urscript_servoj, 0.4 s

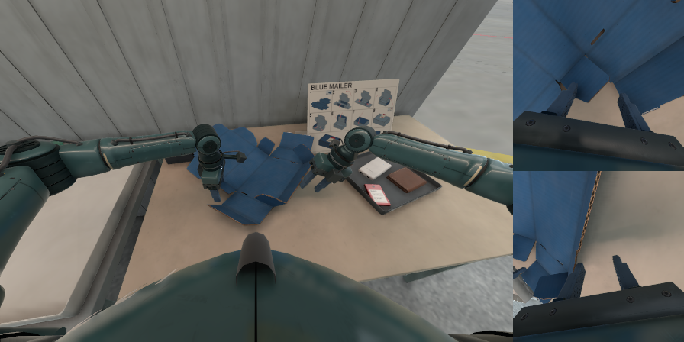R joints 70 53 -83 98 95 -67 40, 463 -183 84, -1 40 -92, 1 -92 -40, 49. L joints 77 33 -92 95 78 -81 -29, 466 127 67, 1 0 -100, -100 3 -1, 70. Torso joints 410. Base. Head 0 47. Camera 109 0 538, 68 0 -73, 0 -100 0
servoj([1.2181, 0.9168, -1.4439, 1.7053, 1.6561, -1.1756, 0.6940]) # right
rq_move(142) # right
servoj([1.3424, 0.5788, -1.6129, 1.6631, 1.3530, -1.4217, -0.4996]) # left
rq_move(92) # left
set_torso([0.410])
set_base([0.000, 0.000, 0.0000])
set_head([-0.0023, 0.8189])

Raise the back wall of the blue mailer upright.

servoj([1.2362, 0.8507, -1.4589, 1.8243, 1.4728, -1.1212, 0.9404]) # right
rq_move(79) # right
